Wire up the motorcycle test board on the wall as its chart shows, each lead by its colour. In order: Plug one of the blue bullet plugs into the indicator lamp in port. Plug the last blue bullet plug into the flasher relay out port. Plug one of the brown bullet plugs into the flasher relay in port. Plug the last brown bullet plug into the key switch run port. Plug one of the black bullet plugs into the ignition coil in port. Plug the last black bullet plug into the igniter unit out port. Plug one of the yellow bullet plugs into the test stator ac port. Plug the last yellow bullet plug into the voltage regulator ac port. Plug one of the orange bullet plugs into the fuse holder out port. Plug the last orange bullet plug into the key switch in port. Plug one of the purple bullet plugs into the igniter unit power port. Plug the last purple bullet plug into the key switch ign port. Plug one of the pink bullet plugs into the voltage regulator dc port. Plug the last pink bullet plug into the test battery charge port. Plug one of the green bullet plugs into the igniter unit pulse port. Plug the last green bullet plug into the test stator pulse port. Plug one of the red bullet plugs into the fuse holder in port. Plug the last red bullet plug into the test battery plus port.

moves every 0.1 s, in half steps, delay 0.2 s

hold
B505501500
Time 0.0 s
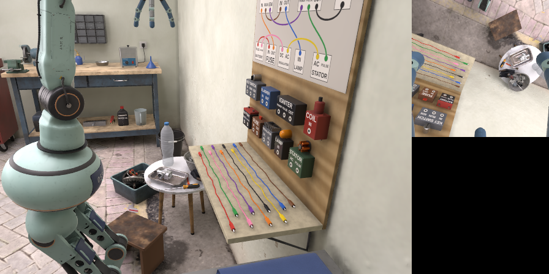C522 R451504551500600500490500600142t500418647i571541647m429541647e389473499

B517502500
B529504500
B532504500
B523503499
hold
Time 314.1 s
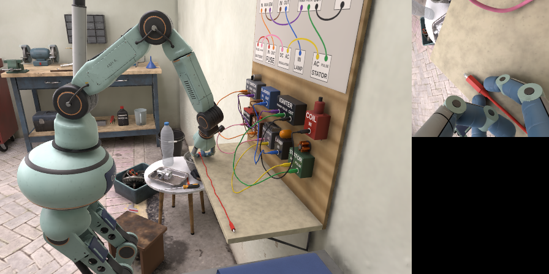C522 R498634535487583555517556419023t500528602i514505645m486506645e461507501

Ri490502500m510500500
Ri483497492m517496492
Rm516496492
Ri492499496m508499496
R500502500i493501497m507501497
Ri493502498m507502498
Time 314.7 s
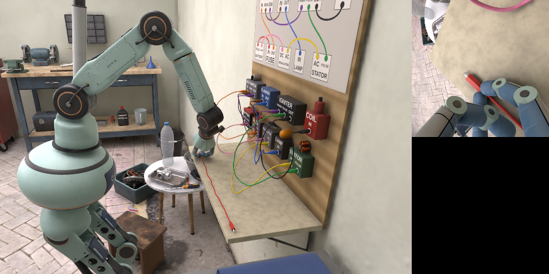C522 R497634535487583555517556419015t500528602i508504643m492504644e461507502

Ri494501498
hold
hold
hold
R500486500499502496500
R500470500497506494500
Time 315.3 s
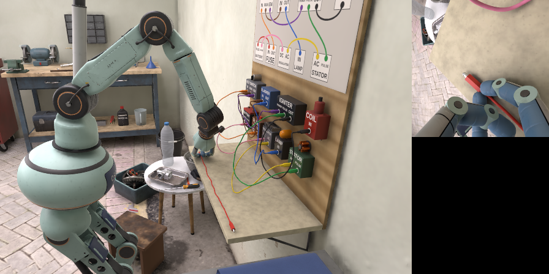C522 R497634535487583555517556419015t500528602i508504644m492504644e461507501

R502462500497514492500t500500499i493500497
R504460501497524490500i490498495m510498495
R508462501495530491500t500500501i489498494m511497494
R508466501495532491500t500500501i488497494m512497494
R508468501492532489500
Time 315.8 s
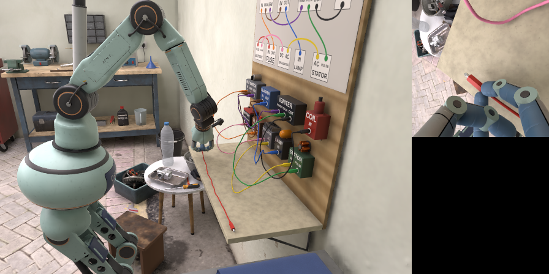C522 R499625535502585553507552415015t500528602i507506644m493506644e452497502

R508468501492532489500t500500498
R510468500492532489500
R512470500492532489500
R514470502493534491500
R516470500493534491500
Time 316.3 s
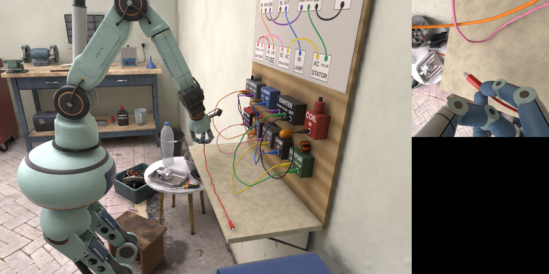C522 R502616535526587543486547413015t500528601i507505644m493505645e440488505

R520470499495532491500
R522472499495532491500
R524476500493534493500
R525480502493534495500
R525482504495532497500
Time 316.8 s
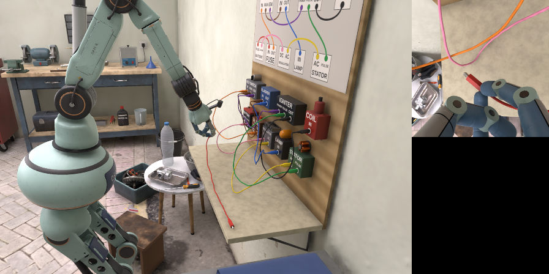C522 R508609534544586526463544418015t500528601i507505644m493505645e432483508

R527484502497530496500
R527488502498532498500
R529490504496534501500
R535492505496534503500
R539494504498534502500
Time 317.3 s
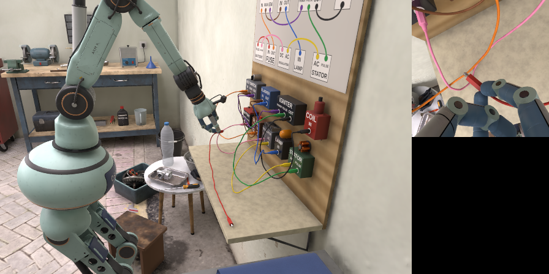C522 R516605534551586509440543432015t500528601i507505644m493505645e432484511

R547494503500536502500
R555494500502538502500
R557496499504534499500
R556498497502528500500
R548498497502522500500
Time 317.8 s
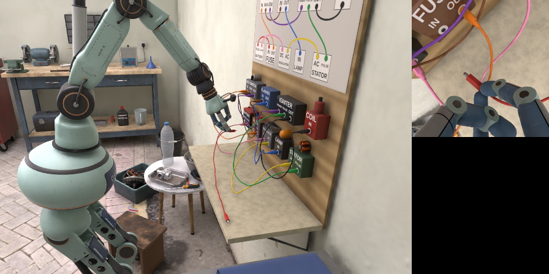C522 R529604534549587493420542456015t500528601i507505644m493505645e439489516

R538500496502516498500
R524500498502510498500
hold
hold
hold
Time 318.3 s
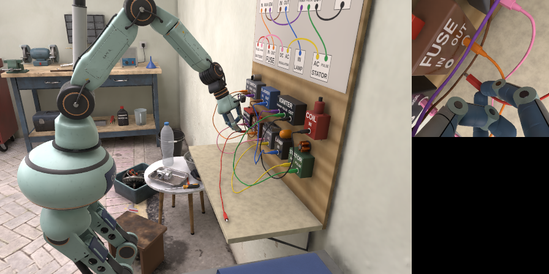C522 R537604533548587488415543468015t500528601i507505644m493505645e445493517

hold
R507496503501502496500
R511494506501502494500
R513496508501502494500
R515498506501502494500
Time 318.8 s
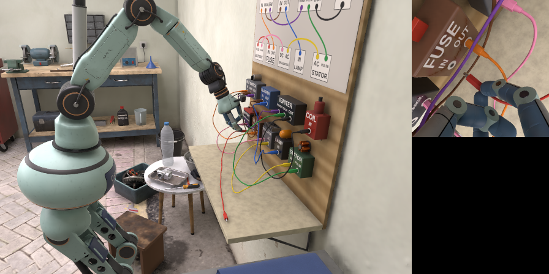C522 R538603534550586488416545469015t500528601i507505644m493505645e445493518

R517498504
R514500502
R512500502
R512498502
R513496504
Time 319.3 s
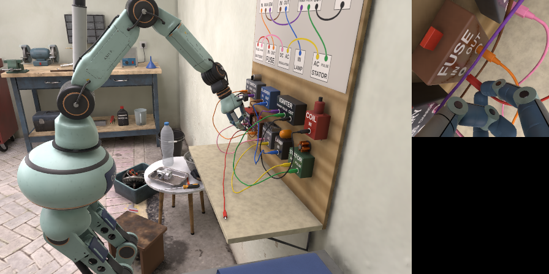C522 R542603535553584488417547470015t500528601i507505644m493505645e446495519

R513496504
R511498504
hold
R506502501
hold
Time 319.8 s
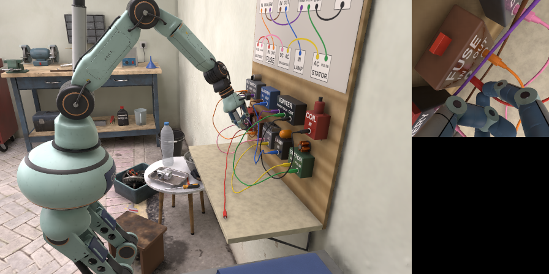C522 R544602536552584488417547470017t500528601i507508645m493508645e447495519

hold
Rt500500499
hold
R509500503
R512500502
Rt500500501
Rt500500502i488493493m512493493
R509502503
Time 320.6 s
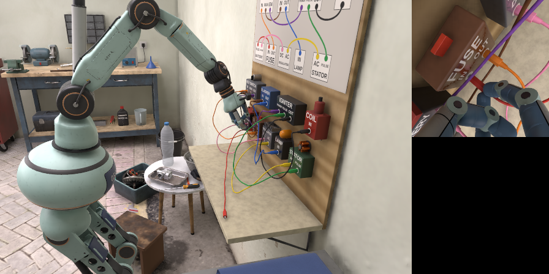C522 R544602536552584488417547470019t500528600i507509645m493510645e448496519

hold
hold
Rt500500499i493491496m506491496
Rt500500498i487487490m512487490
hold
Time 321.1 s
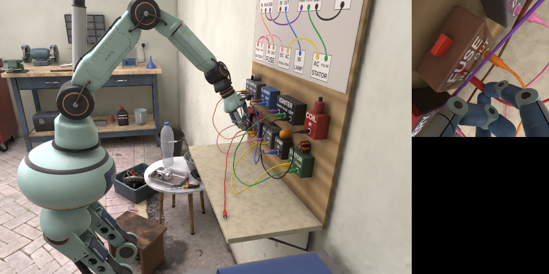C522 R545602536552584488417547470019t500528602i507509645m493510646e448496519

hold
Ri487491491m513490491
Rt500500501
Rt500500502
hold
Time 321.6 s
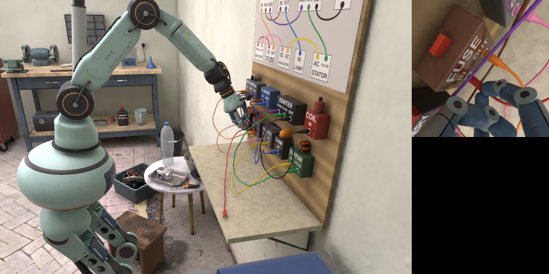C522 R544602536552585488417547470016t500528601i508506645m492507645e448496519

hold
R515500504
R519498505
R521498507
R519500505
R521500505
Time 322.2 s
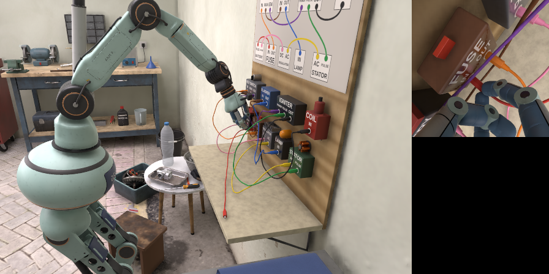C522 R545602536552585488417546470017t500528602i508507645m492508645e448496519

R521500507
R519498505
hold
R509500503t500500501
R502502500
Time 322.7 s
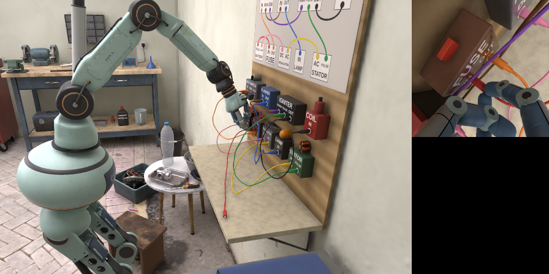C522 R546602536552585488417546470021t500528602i508510646m493511645e449497519

R502500500
Rt500500498m513490491
hold
hold
hold
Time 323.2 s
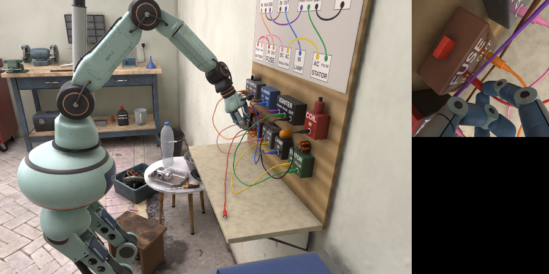C522 R546602536552585488417547470017t500528601i508507645m493508645e448496519

Ri503501499m497501499
Ri508504499m493504499
Rt500500501m492504499
Rt500500502i508504499m492504499
Ri504501502m496501502
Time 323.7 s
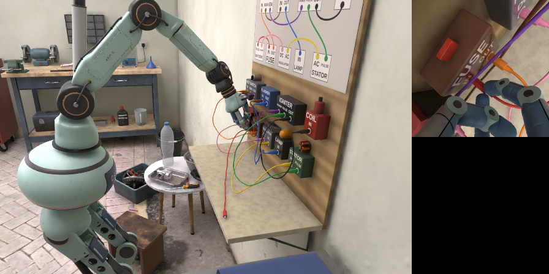C522 R546602536553584488417547470024t500528601i513509644m488510644e449496519

Ri500499502m499498502
Rt500500498m501497503
Ri498498501
hold
hold
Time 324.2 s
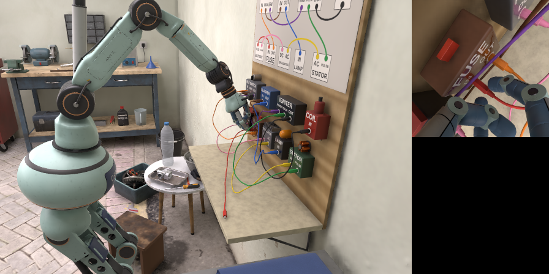C522 R546602536553584488418548469027t500528600i515509646m485509647e448496519

R482488501
R461476498500498502500t500500501
R438478491499498504500
R420486482497498509500t500500502
R409490475498498510500
R406494468498498510500
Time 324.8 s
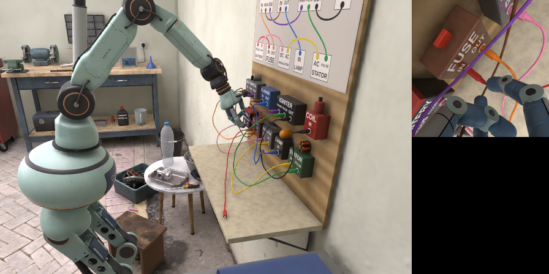C522 R536598535551585488417546468026t500528601i515509646m485509647e440489517

R410500453496502511500
R422510439494506513500
R436518427494512513500
R449524417494516513500
R464526410496518511500
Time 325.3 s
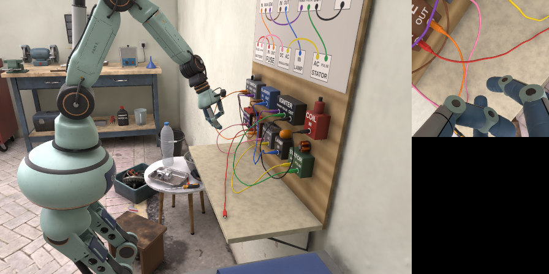C522 R513598522543589484412537468026t500528602i515509646m485509647e427481510

R473530405496522511500
R481530406495524509500
R488528407495528507500
R493524412496532503500
R498520421498536498500
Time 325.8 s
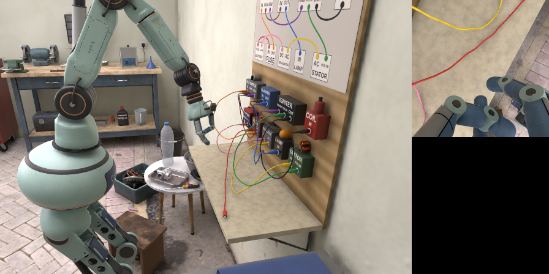C522 R504606497531592474405528485026t500528602i515509646m485509647e430482505

R501516429497538496500
R504514435499536494500
R507512440499536492500
R508510446498534490500
R508508448498534490500
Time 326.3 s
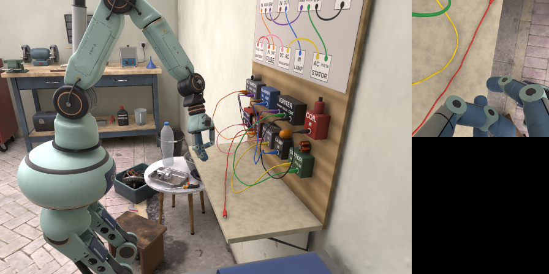C522 R504611477523591465406530517026t500528602i515509646m485509647e437485500

R509508450498534488500
R507510450498534488500
R507510450500534488500
R506512448500534488500
R507512450498532488500
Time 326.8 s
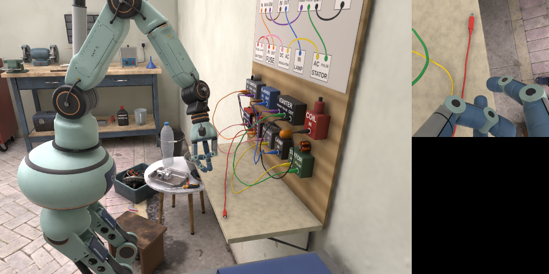C522 R505614462519589458420539546026t500528602i515509646m485509647e442489496

R507514452498532486500
R509518456498534486500
R514522461498532486500
R519524467500532484500
R526524470499532482500
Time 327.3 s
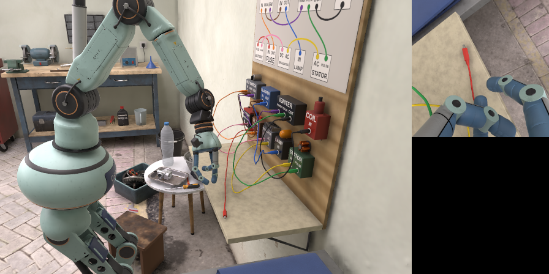C522 R507618449515586452443548567026t500528602i515509646m485509647e448494491

R526524474499530482500
R525524478498526484500
R522520483498522484500
R518514487500516488500
R511510490501510492500
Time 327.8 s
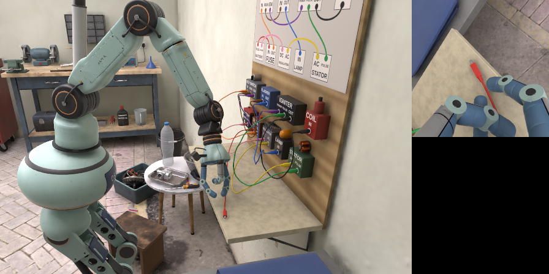C522 R514624441515583447472555579026t500528602i515509646m485509647e456502488

R507504495499504494500
R502502500500502498500
hold
hold
R501508492
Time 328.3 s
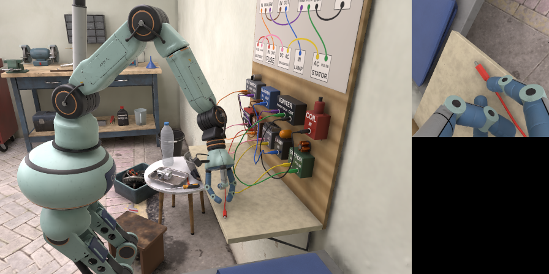C522 R516626440515583446481556580026t500528602i515509646m485509647e457504488

R502518484498500502500
R502526484
R502526490500500502500
R501524494500500502500
R500520498500500502500
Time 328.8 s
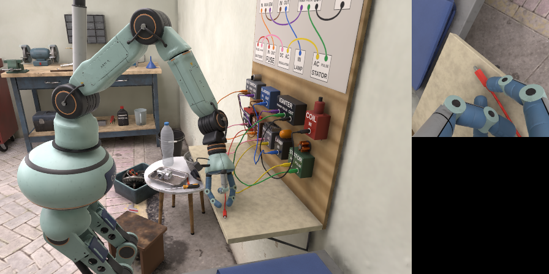C522 R516630437514583445480557580026t500528602i515509646m485509647e460507486

R500512500
R500508500i500503501m499503501
Ri501506502m498506502
R500506498i501508503m498509503
Ri490500500m510500500
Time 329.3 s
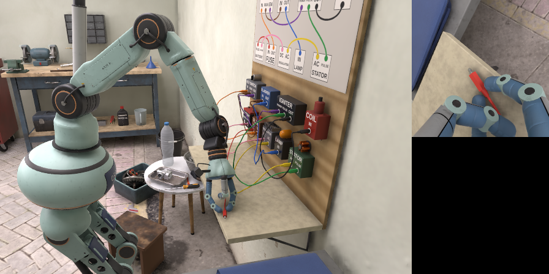C522 R516633437513583445480556580024t500528602i515506645m486506646e462509485

Ri485496494m516496493
Rm515496493
Ri493500497m507500497
Ri495503499m505502499
Rm504502499
Ri495502499m504502499
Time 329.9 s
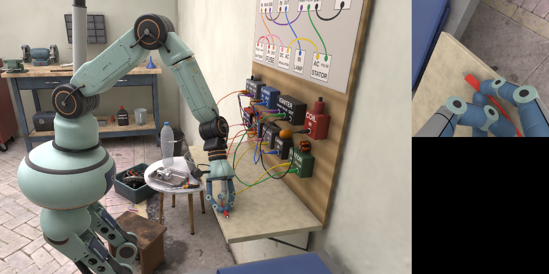C522 R516634436513583446479556580015t500528602i508503644m492504644e462509485

hold
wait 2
R498486502500498500500
R497468509498496500500
R490456526495488505500t500500499i494499498m506499498
R484454543492480511500i492498496m508498496
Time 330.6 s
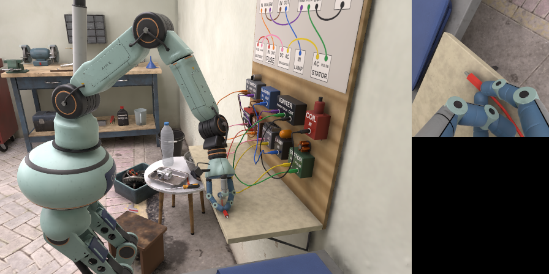C522 R516630437514582445478557580016t500528602i507506645m492506645e460507486

R480458554491474518500t500500501i490497495m510497495
R479462558489472520500t500500501i489497495m511497495
R479466562489470522500
R481472564489470522500t500500498
R484476567491470520500
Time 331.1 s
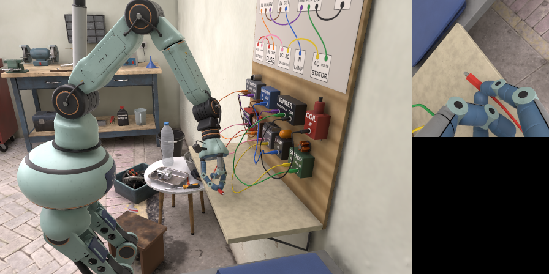C522 R511619451515580441452558566014t500528603i507505645m493505645e452497495

R484482569491470520500
R487486571491470520500
R489488575491468518500
R489490575491468518500
R489492573491470518500
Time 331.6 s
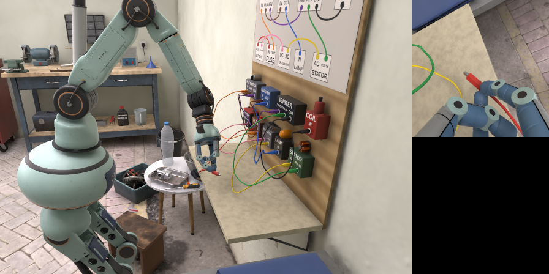C522 R507614471519577439426552542014t500528601i507505646m493505645e447493505

R489492575491470518500
R489492575491468518500
R487492575490468516500
R488492577490468514500
R486490583490466514500
